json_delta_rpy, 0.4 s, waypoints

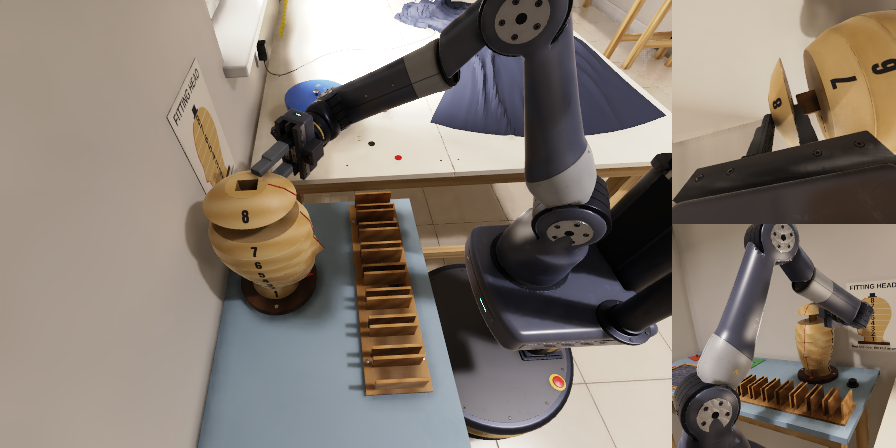R 603 -18 265, 56 83 0, 0 0 -100, 31. Base. Camera 489 367 627, 0 -62 -79, -100 4 -3

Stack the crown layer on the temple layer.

{"arm": {"position": {"x": -0.4, "y": -0.7, "z": -14.5}, "rotation": {"roll": 0.4, "pitch": -0.2, "yaw": 0.0}, "grip": 0.41}}
